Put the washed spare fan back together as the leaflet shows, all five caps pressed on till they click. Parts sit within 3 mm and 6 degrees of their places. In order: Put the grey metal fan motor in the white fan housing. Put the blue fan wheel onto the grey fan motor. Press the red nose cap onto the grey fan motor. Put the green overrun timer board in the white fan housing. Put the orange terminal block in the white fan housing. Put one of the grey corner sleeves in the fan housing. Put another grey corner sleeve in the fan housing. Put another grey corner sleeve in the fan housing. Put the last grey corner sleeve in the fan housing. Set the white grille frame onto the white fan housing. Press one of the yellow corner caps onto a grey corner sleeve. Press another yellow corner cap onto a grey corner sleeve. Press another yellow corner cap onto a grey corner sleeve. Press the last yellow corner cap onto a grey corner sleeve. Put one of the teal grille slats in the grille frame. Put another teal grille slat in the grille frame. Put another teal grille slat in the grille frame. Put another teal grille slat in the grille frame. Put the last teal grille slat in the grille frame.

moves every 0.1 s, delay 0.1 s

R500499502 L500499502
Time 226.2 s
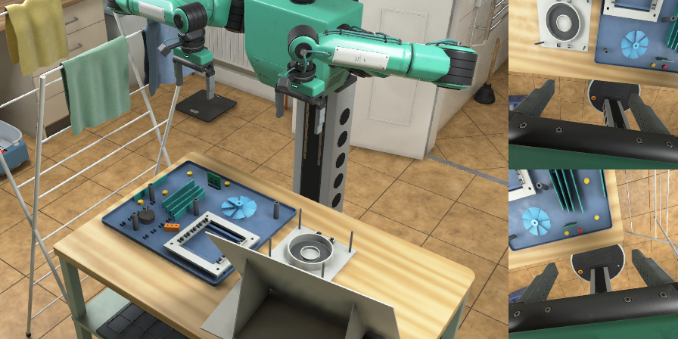C535 R456718649500600500423500564110e399674722 L527711594500600501423499564110e618671599

R500497502 L500497502
R500492502e500494499 L500492502e498493499
R500485502e500487499 L500484501e498485499
R500479502e500481499 L500478502e498480499
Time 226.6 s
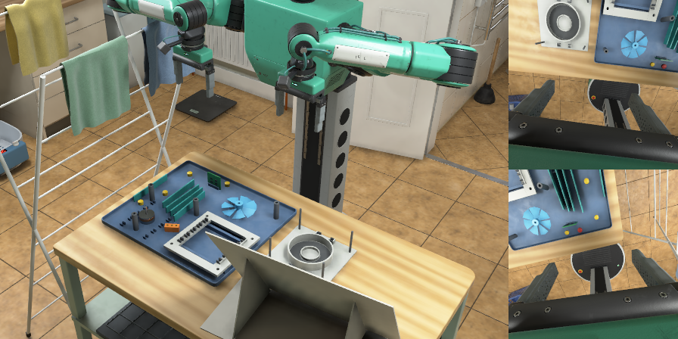C535 R456715649500600500423500564110e399671722 L527707594500600501423499564110e618668599

R500475502e501479499 L500474502e497478499
R500475501e501479499 L500475502e497478500
R500478501e500481499 L500478502e498480499
R500478502e500481499 L500478501e498480499
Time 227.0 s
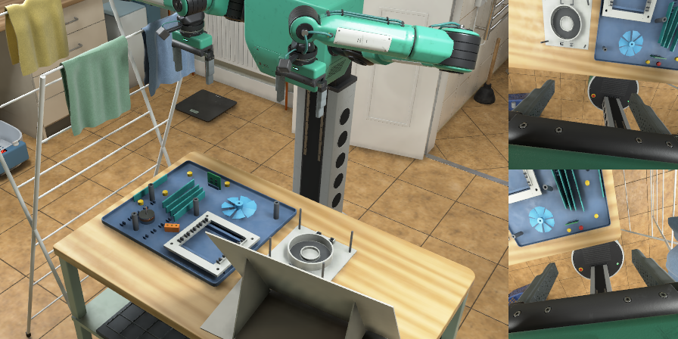C535 R456704649500600500423500564110e399661722 L527697594500600501423499564110e618659599

R500480502e500481500 L500480501e498479499
R500480502e500481500 L500480502e498480499
R500480502e500482499 L500479502e497480499
R500479502e500482499 L500479502e497480499
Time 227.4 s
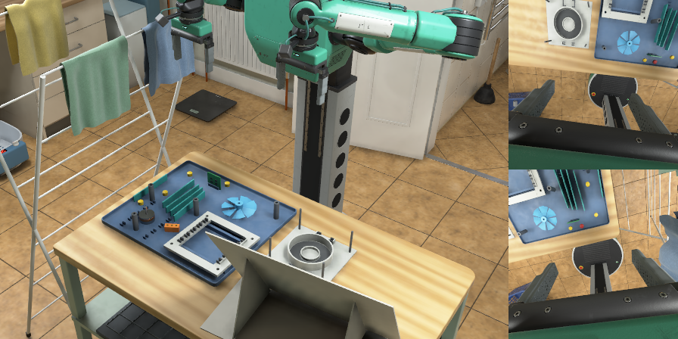C535 R456695650500600500423500564110e399652722 L527688594500600501423499564110e618650599

R500480502e500482499 L499480502e498480499
R500480501e500482499 L499480502e498480499
R500482501e500483499 L500481502e498481499
R500486502e499485499 L500486502e499483499
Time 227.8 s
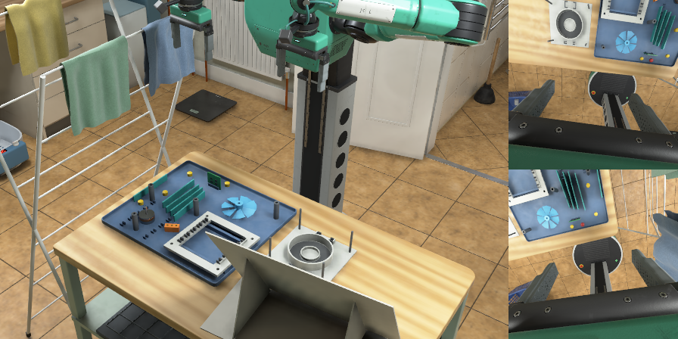C535 R456687649500600500423500564110e399644722 L527680594500600501423499564110e618641599

R500492502e499491500 L500492502e499489498
R499498502
hold
hold
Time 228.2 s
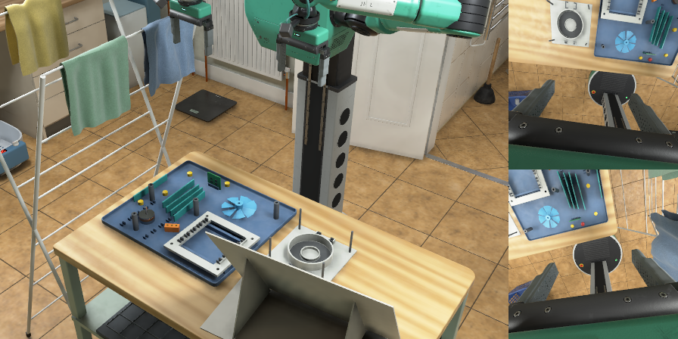C535 R456686649500600500423500564110e399642722 L527678594500600501423499564110e618639599

L500498502
hold
B499502496
B497506488
B494512477
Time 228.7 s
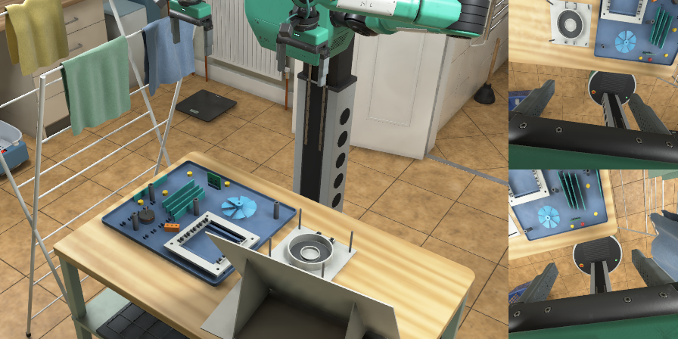C535 R455686650500600500424500564110e400641724 L526678594500600501424499565110e617639597

B492518466
B490523456
B488528447
B487532439
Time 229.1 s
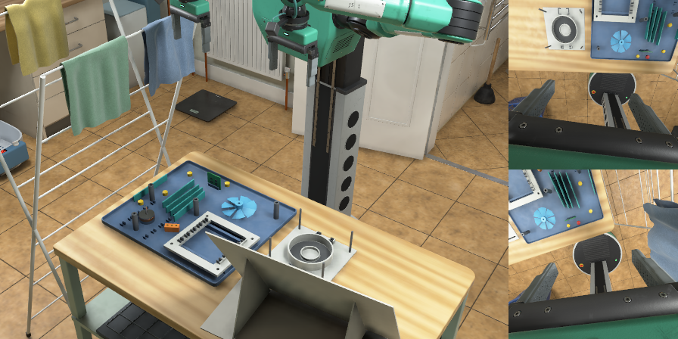C535 R455685658500600500431500573110e410641740 L519678595500600501432499573110e608639586

R501499501 B486535433
B484538427
B484540424
B484540423
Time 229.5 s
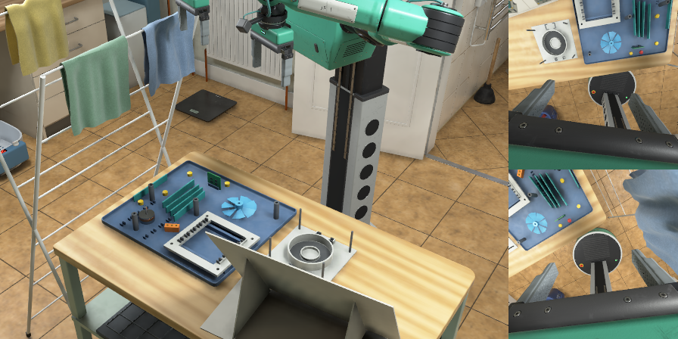C535 R456686673500600500448500586110e430641763 L505678597500600501449499586110e590639569

B483540423
B484539425
B485538428
B486535433
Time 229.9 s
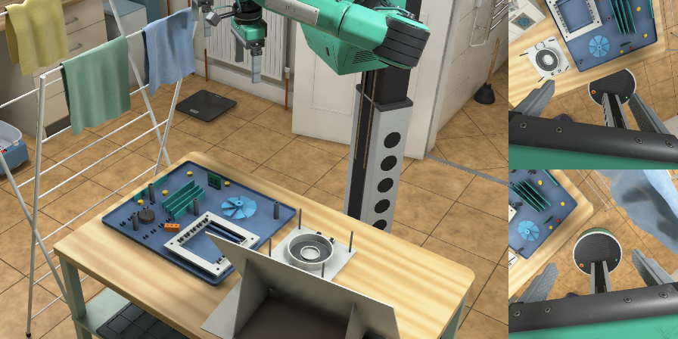C535 R461685688500600500470500595110e456641782 L491678603500600501470499596110e567638556

B486531440
B488527448
B490523456
B493517466
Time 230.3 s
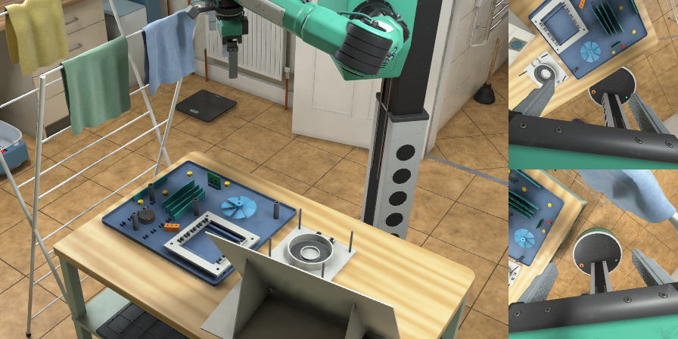C535 R467685699500600500487500599110e477641792 L481678610501600501488499599110e549638551

B495511477
B497506489
hold
hold
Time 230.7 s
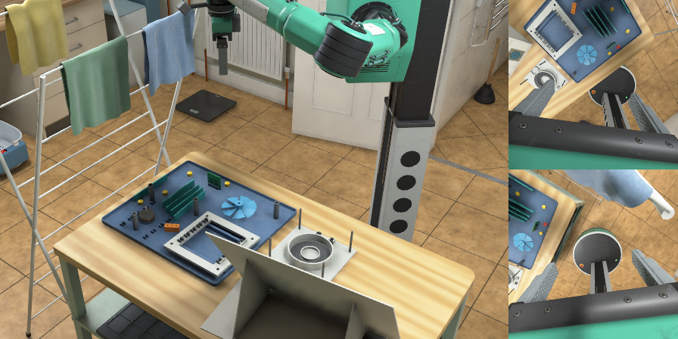C535 R469685702500600500493500600110e483642794 L478678613501600501493499600110e545638550

hold
hold
L501500501500500500460
L497506499500500500460
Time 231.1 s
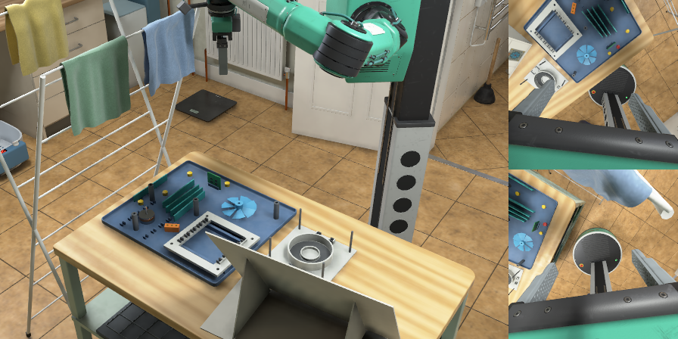C535 R469685702500600500493500600110e483641793 L478678613501600501493499600110e545639550

L491515498500500500460
L484526496500501500471
L479534494
L476539493e486510503
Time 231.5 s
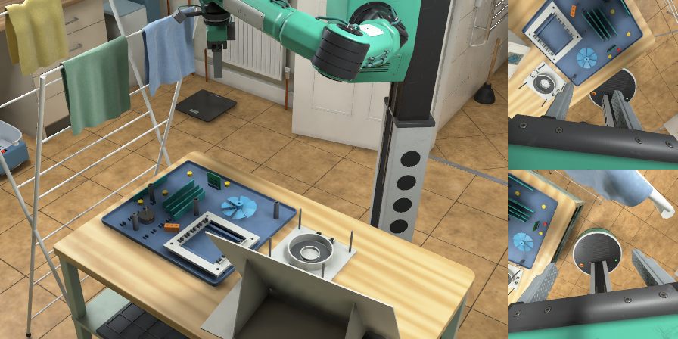C535 R469685702500600500493500600110e482641793 L473687611501600501494499600056e541643550

L475541493500501501500e484509505
L475542493
L475541493500501501500
L474541493
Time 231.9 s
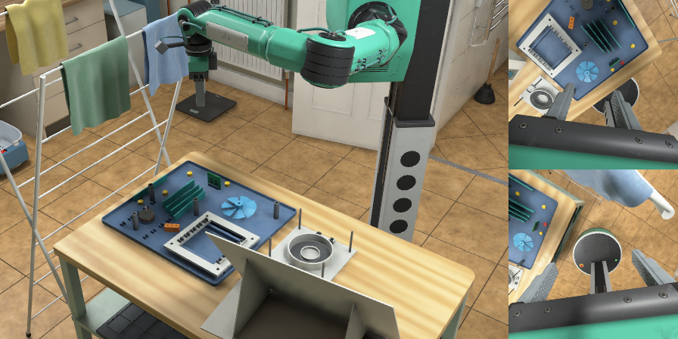C535 R469685702500600500493500600110e482641793 L461706607501600501495499600056e535648552

L474542493499501501500e479513509
L474542493e478512511
L474541493500501501500e478515511
L474541492500501501500e476516513
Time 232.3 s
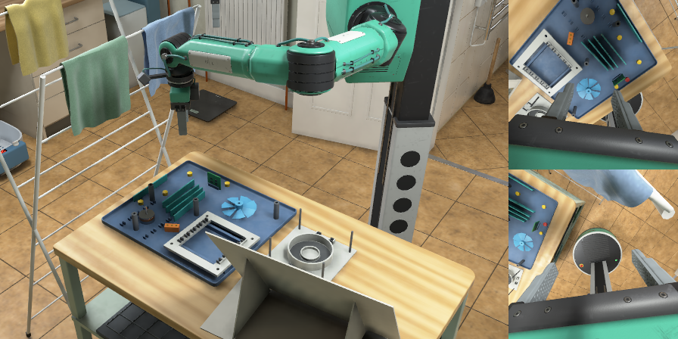C535 R469685702500600500493500600110e483641793 L449725603501600500496500600056e526654555

L474541492500501501500
L474541493500501501500
L474541493500501501500
L474541493e475523519
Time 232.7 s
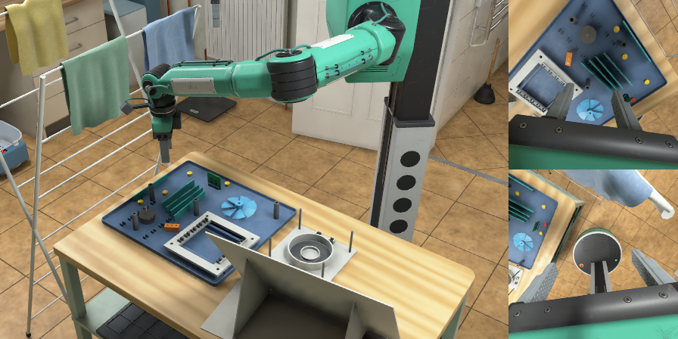C535 R469685702500600500493500600110e483641793 L438744598501600501498500600056e517662561

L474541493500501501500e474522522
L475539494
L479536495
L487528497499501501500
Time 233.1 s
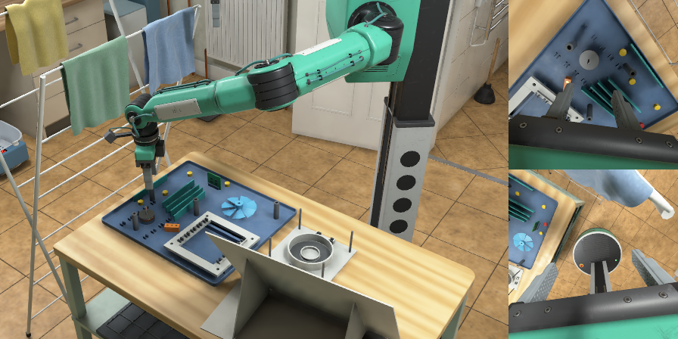C535 R469685702500600500493500600110e482641793 L426763595501600501499499600056e507673570

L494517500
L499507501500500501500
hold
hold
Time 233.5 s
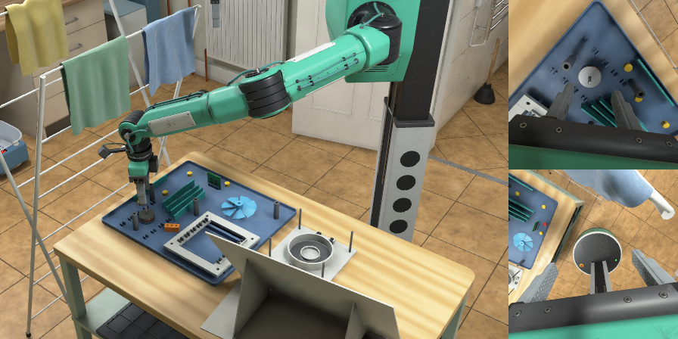C535 R469685702500600500493500600110e483641793 L424770594500600500500500600056e506676571

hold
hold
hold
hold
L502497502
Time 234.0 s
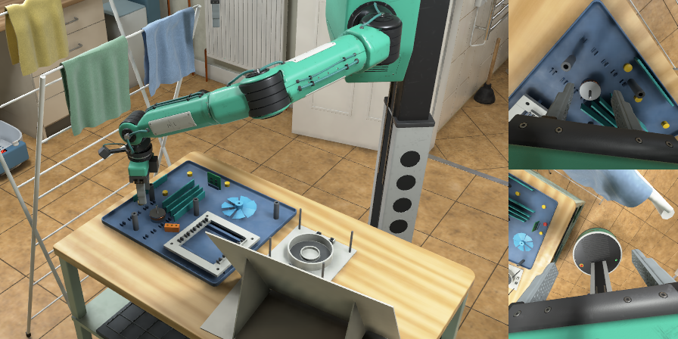C535 R469685702500600500493500600110e482641793 L423770594500600500500500600056e506676571

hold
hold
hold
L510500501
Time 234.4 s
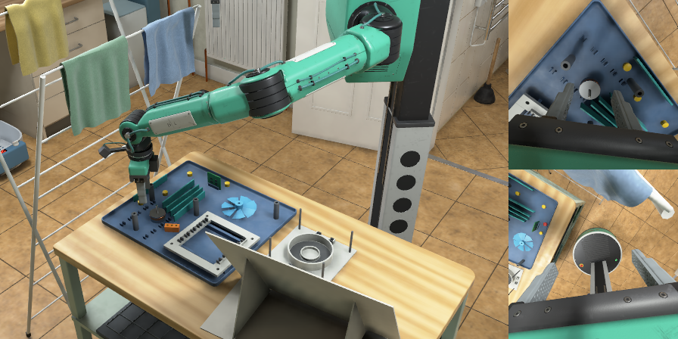C535 R469685702500600500493500600110e482641793 L424769594500600500500500600056e506676571

L519502500
L520504499e507497492
L516506500e504498496
L508503501e501504499
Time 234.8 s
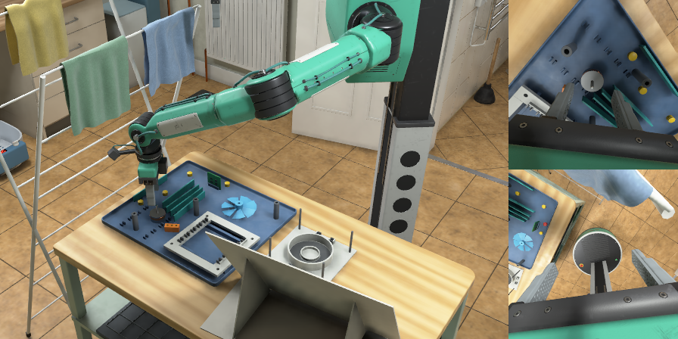C535 R469685702500600500493500600110e483641793 L431772594500600500500500600056e510674567

L503500501e498502502
L501499501e497502503
hold
hold
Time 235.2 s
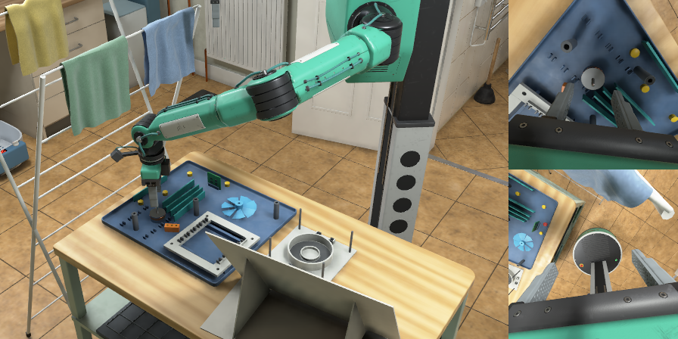C535 R469686702500600500493500600110e483641793 L431772594500600500500500600056e510675567

hold
L501505501
L500512501
L501519501
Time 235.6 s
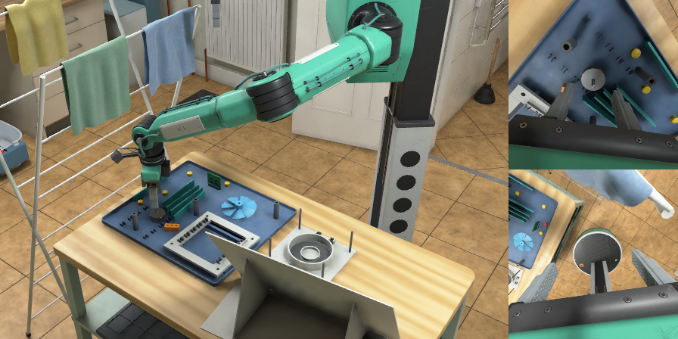C535 R469685702500600500493500600110e483641793 L431775594500600500500500600056e510676567

L501523501
L501521501
L501515501
L501510501
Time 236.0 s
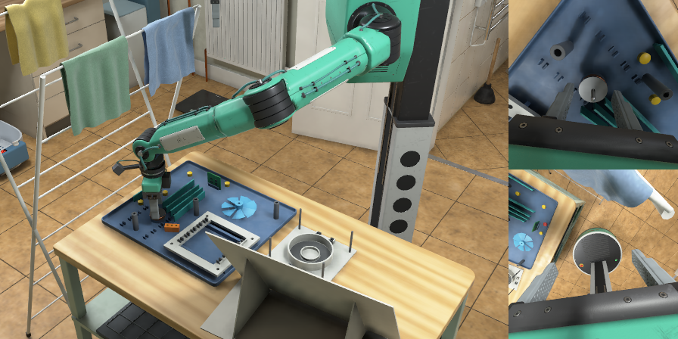C535 R469685702500600500493500600110e483641793 L431784594500600500500500600056e508682570

L501507501
hold
hold
L501499501500499500478
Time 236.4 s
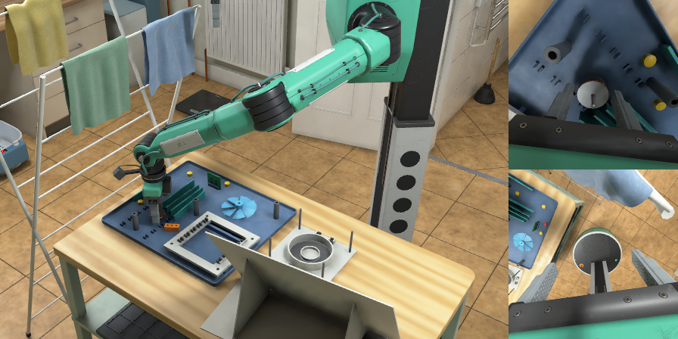C535 R469685702500600500493500600110e483641793 L431787594500600500500500600056e508684570

hold
hold
L501498501
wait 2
L501490501e497495502
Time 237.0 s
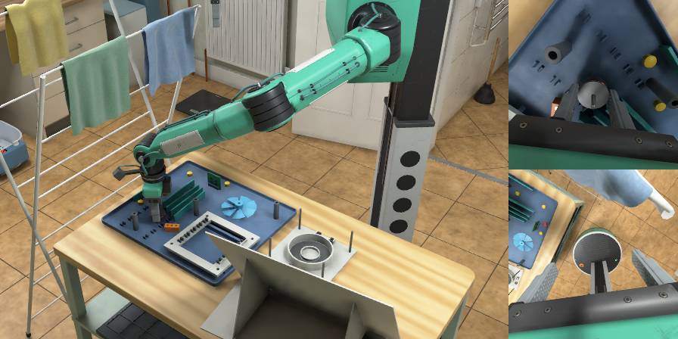C535 R469685702500600500493500600110e483641793 L431787594500600500499500600043e508684570

L501481501e500488499
L501469500e502483496
L503460500
L512458497
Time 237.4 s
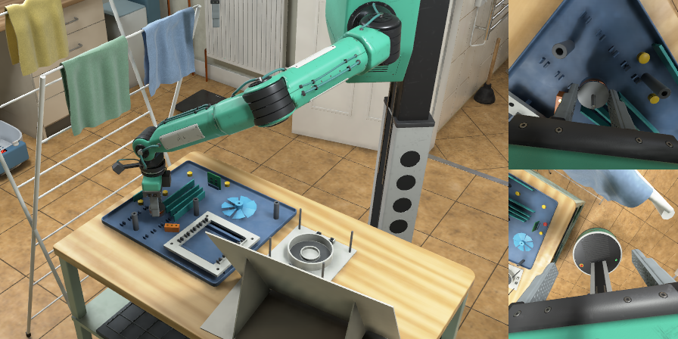C535 R469685702500600500493500600110e483641793 L431777593500600500499500600043e510676567

L524463493
L537477488
Re499502499 L546491484e534491473
L550497483500501500500e537494474
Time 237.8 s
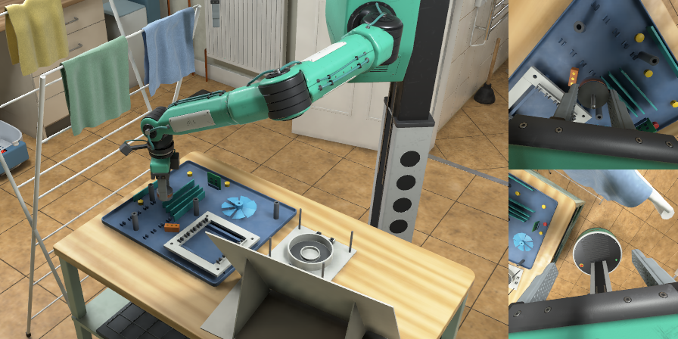C535 R469685702500600500493500600110e482641793 L443765589500600500499500600043e523669555

L551497483e540497475
L551497483e542499477
L551498483e542501480
L550497484e545502482
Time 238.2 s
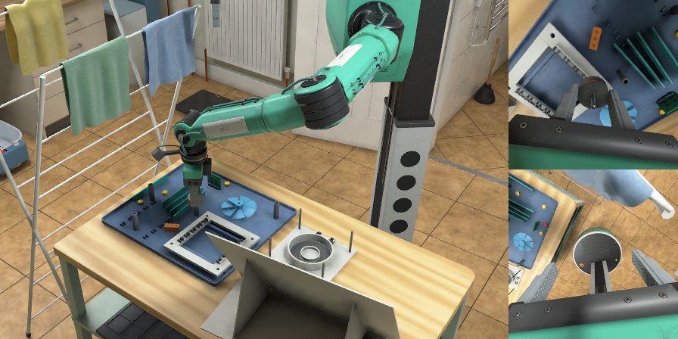C535 R469685702500600500493500600110e482641793 L465764581499600500500500600043e544668544

L550497483
L550498483
L550497484
L550497484
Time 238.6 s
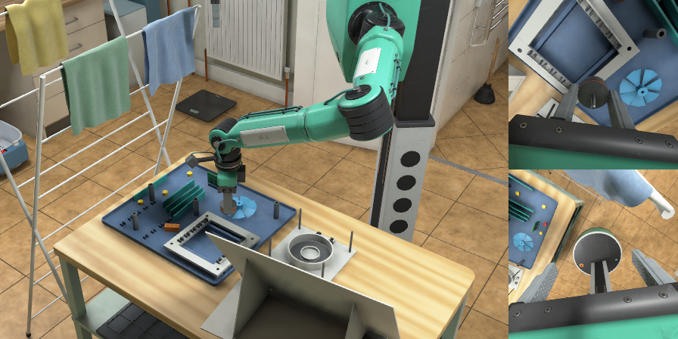C535 R469685702500600500493500600110e482641793 L487764574500600500500500600043e568671538

L550497483
L549497483
L550497483
L550497484
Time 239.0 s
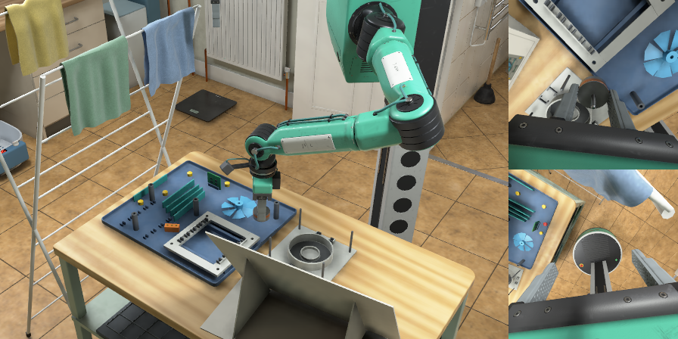C535 R469685702500600500493500600110e482642793 L509763566500600500500500600043e595674538

L549498484
L547498484e553505515
L542499486e547504516
L528505491
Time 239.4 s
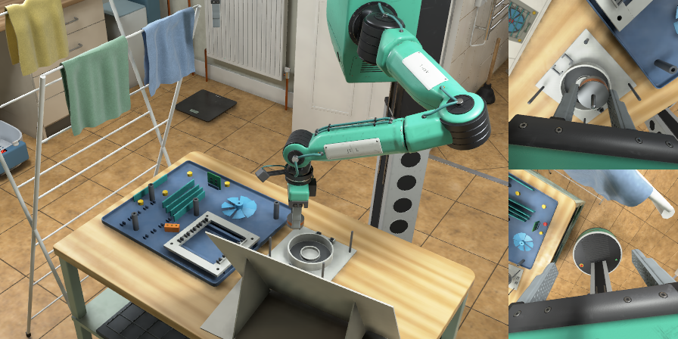C535 R469685702500600500493500600110e482642793 L531763559500600500500500600043e619677545

L514510496
L505507499
hold
hold
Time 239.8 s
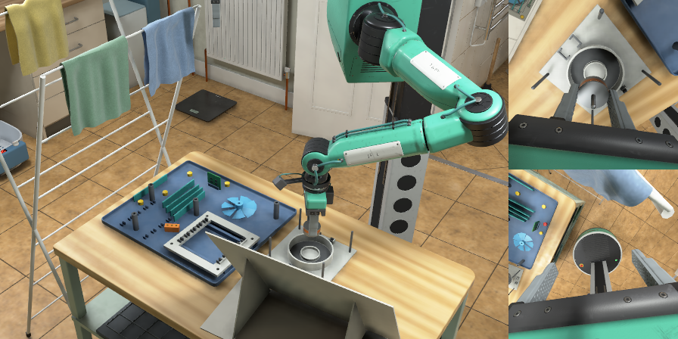C535 R469685702500600500493500600110e482642793 L536766556500600500500500600043e622676546

hold
L502507503
L501517504
L501526504
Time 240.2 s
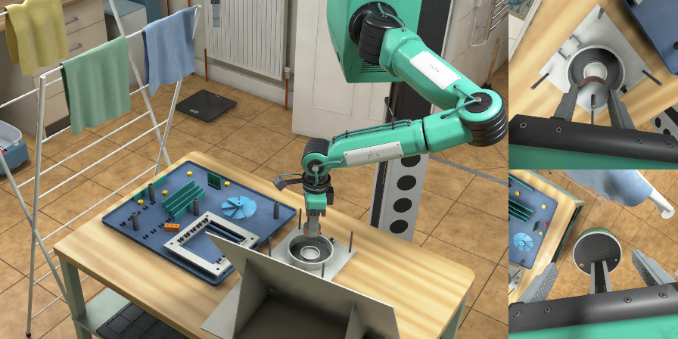C535 R469685702500600500493500600110e482642793 L537769557500600500500500600043e620676545

L501531503e473492490
L501526503e472489490
L501518502500500500500e478493493
L501508502
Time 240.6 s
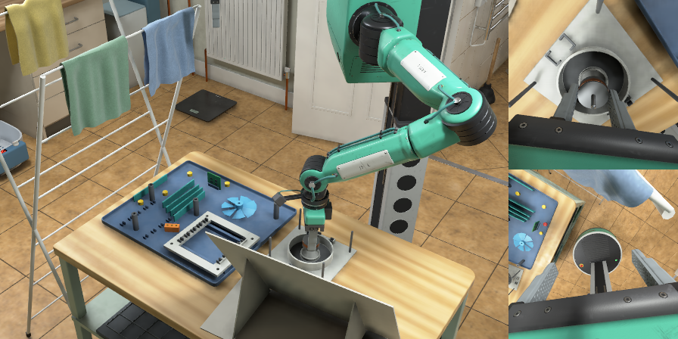C535 R469685702500600500493500600110e482642793 L537781558501600500500500600043e609672541

hold
L501498501500500500500
L501498501
hold
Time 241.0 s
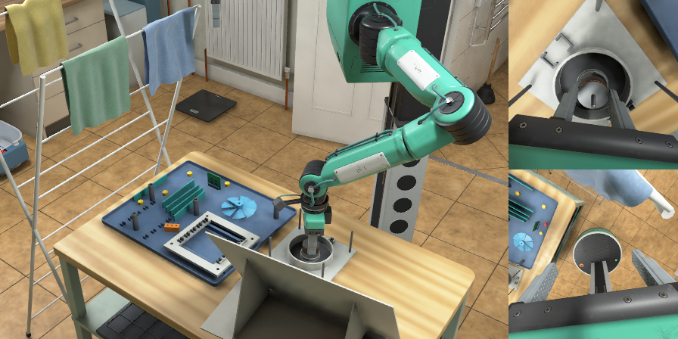C535 R469685702500600500493500600110e482642793 L537783558501600500500500600043e609672541

hold
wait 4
L501500500
L501502500
L501504501
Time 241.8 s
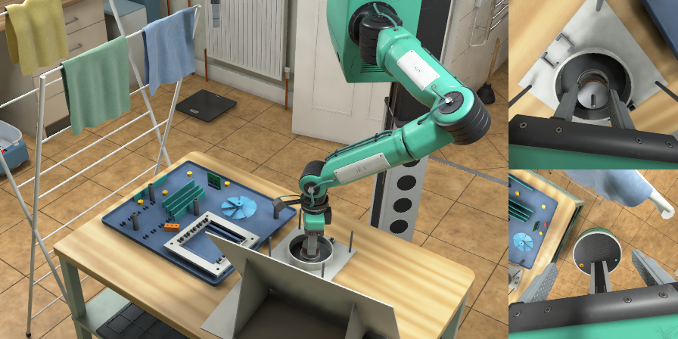C535 R469685702500600500493500600110e482642793 L537783558501600500500500600043e608672541

L501504501
L501503501e490498496
L501503501e490497497
L501503502e492499498
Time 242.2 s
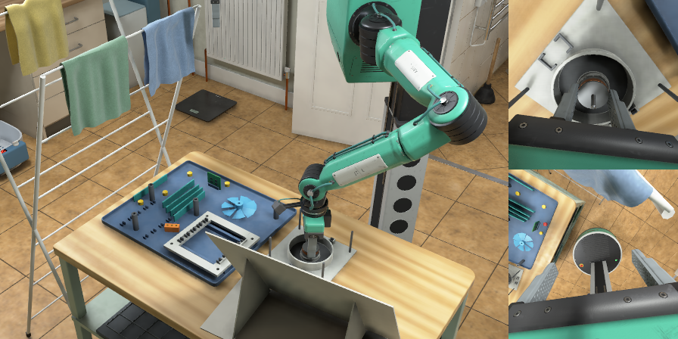C535 R469685702500600500493500600110e482642793 L537786558501600500500500600043e605671540

L501503501
hold
L501498501
hold
hold
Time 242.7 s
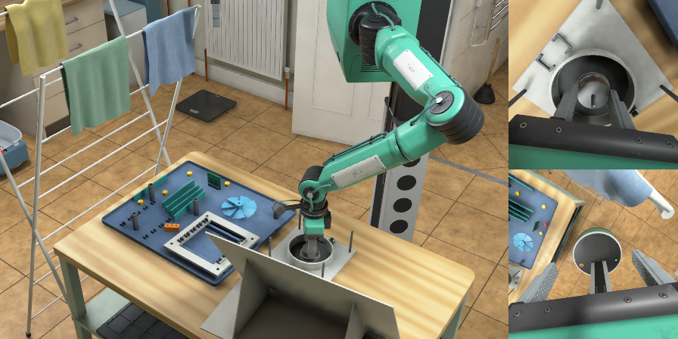C535 R469685702500600500493500600110e482642793 L537787558501600500500500600043e604671540

hold
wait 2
L501499501500500500510
L500499501500500500509
hold
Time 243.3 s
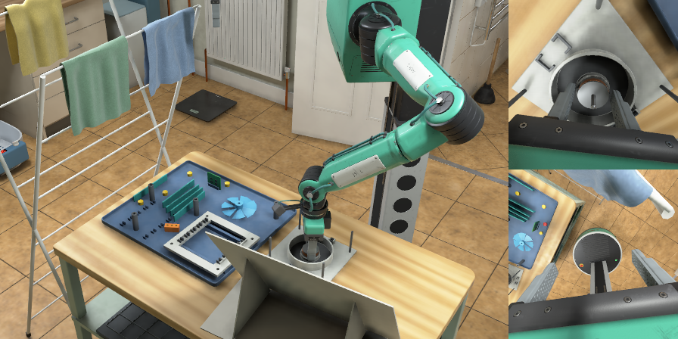C535 R469685702500600500493500600110e482642793 L537787558501600500500500600052e604671540

L501494501
L501487501
L502476500499500500500
L501465501
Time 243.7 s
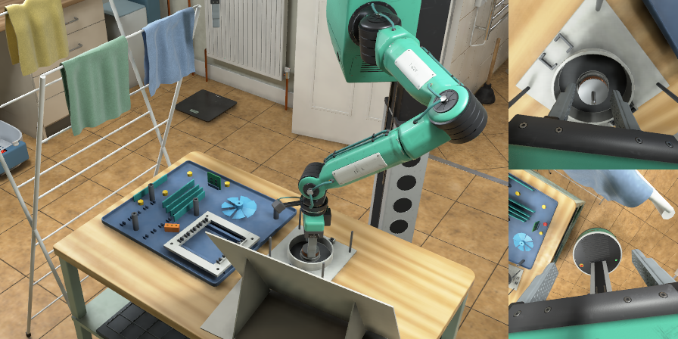C535 R469685702500600500493500600110e482642793 L537781558501600499500501600052e609670541

L499458504
L495456507e516501506
L485468516
L473487528
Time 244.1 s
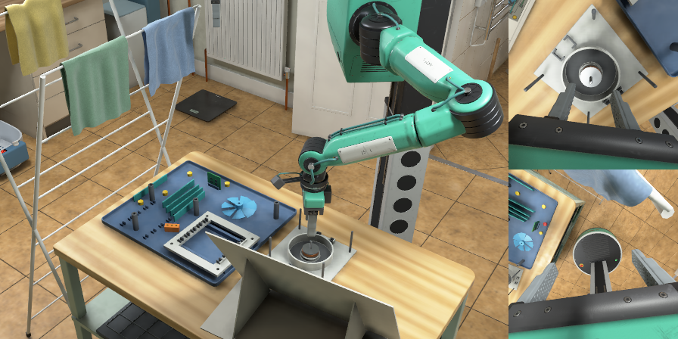C535 R470685702500600500493500600110e482642793 L533764561500600499500501600052e615670543

L466499535
L465502537500500500484
L466502537
L467501537
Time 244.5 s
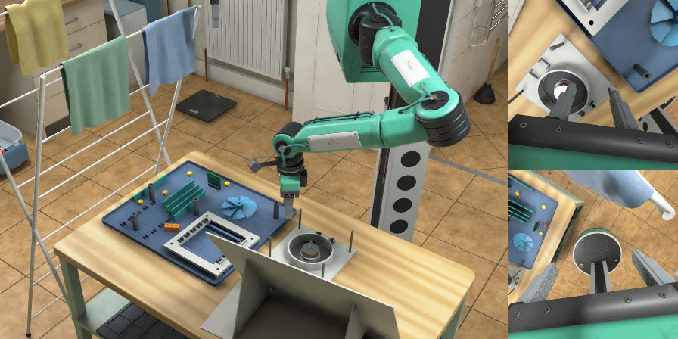C535 R469686702500600500493500600110e482642793 L517765576501600499500501600036e592672538

L467500537
L467501536
L466502536e442505505
L466501536e443502508
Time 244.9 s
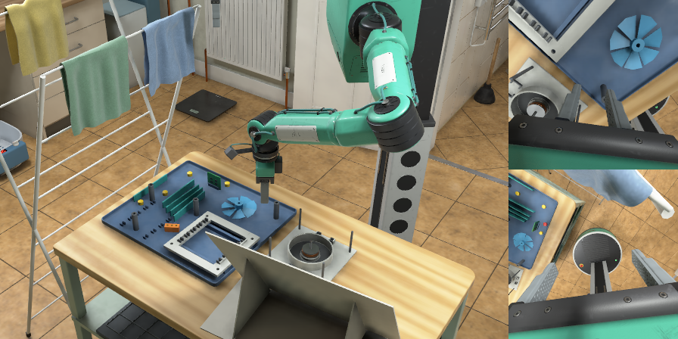C535 R469685702500600500493500600110e482641793 L502766592501600499500501600036e567675538

L467503535e446503511
L469508533e449506514
L479518524e460510514
L491529512501500501500e476511510
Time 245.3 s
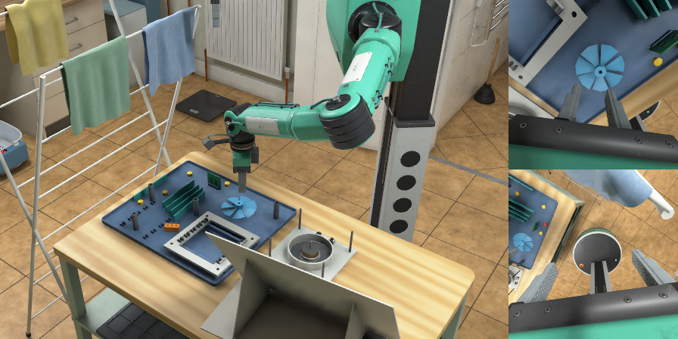C535 R469685702500600500493500600110e482641793 L488771605501600499500501600036e546678544

L499530503
L502522500
L502512500
L501504501
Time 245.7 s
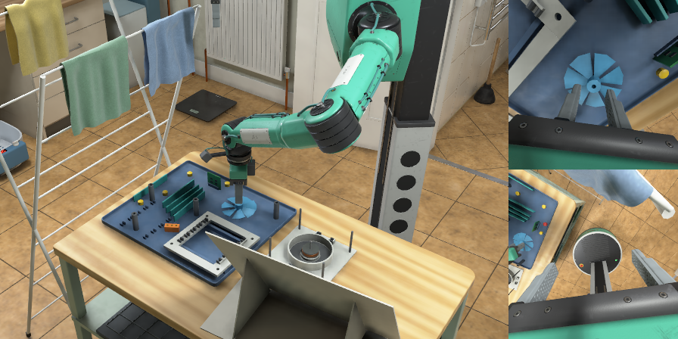C535 R469685702500600500493500600110e482641793 L488781606500600500499500600036e542681545

hold
hold
hold
hold
hold
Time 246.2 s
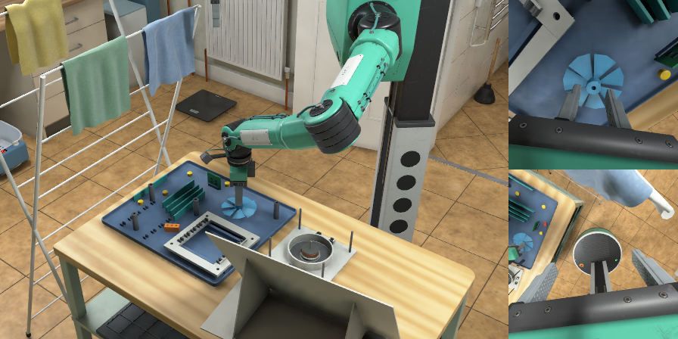C535 R469685702500600500493500600110e482641793 L488782606500600500500500600036e542682546

L501505502
L500512503499500500500
L500513502
L501510501
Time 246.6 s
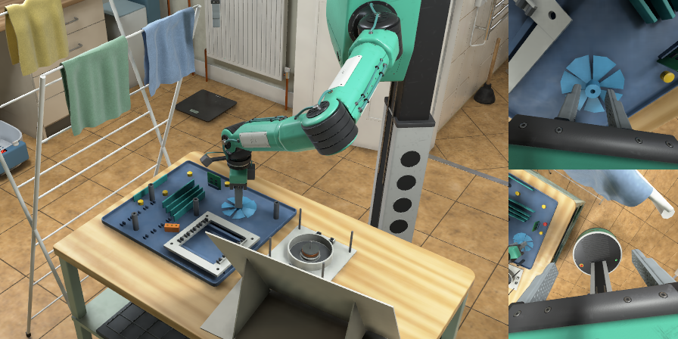C535 R469685702500600500493500600110e482641793 L488786606500600499500501600036e540684547

hold
L501500501
L501499501
L501499501500500500478
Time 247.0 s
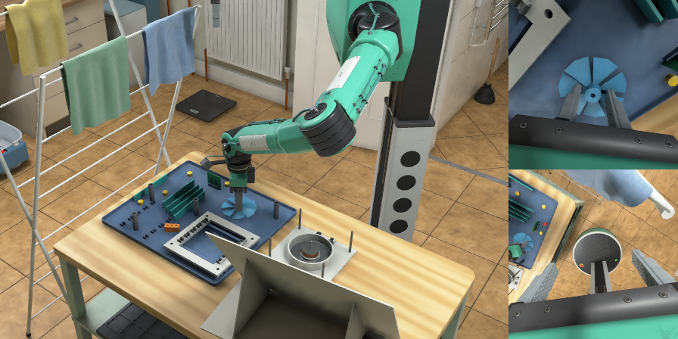C535 R469685702500600500493500600110e482641793 L488787606500600499500501600036e540684547

hold
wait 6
L501499500
hold
hold
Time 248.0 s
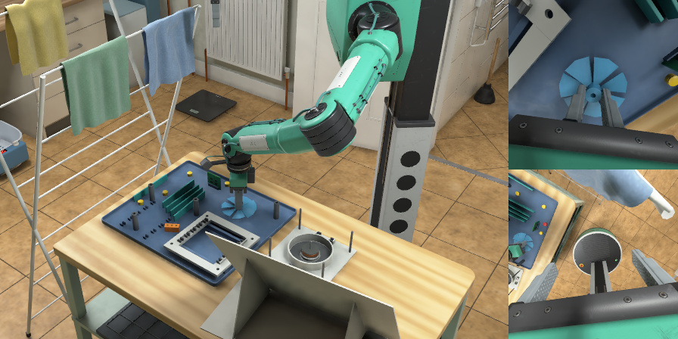C535 R469685702500600500493500600110e482641793 L488787606500600499500501600023e540684547

hold
L501493501
L501484501
L501473501
L502464500
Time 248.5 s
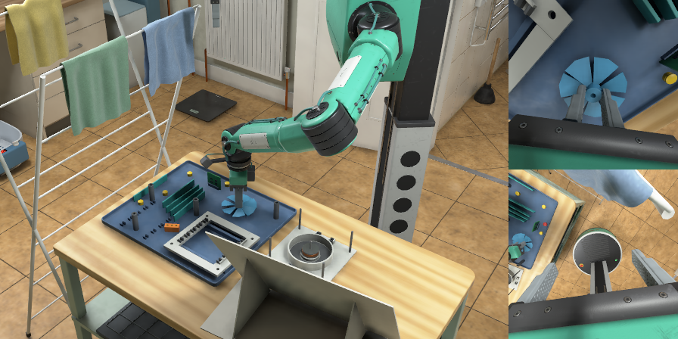C535 R469685702500600500493500600110e482641793 L488783606500600499500501600023e542682545

L506459497e514484493
L511461490e521483491
L521475480
L532490470
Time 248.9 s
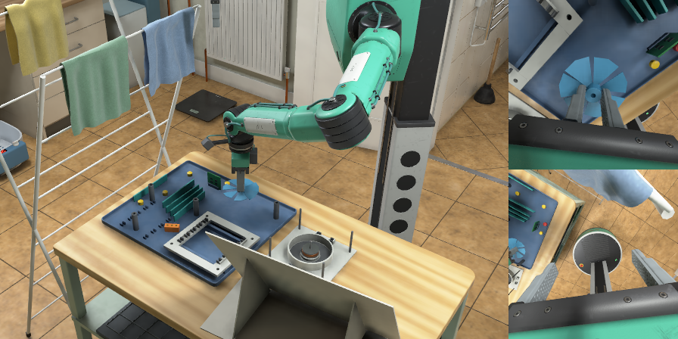C535 R469685702500600500493500600110e482641793 L491766602500600499500501600023e554675541

L536497466
L536498466
L535497467
L535497467
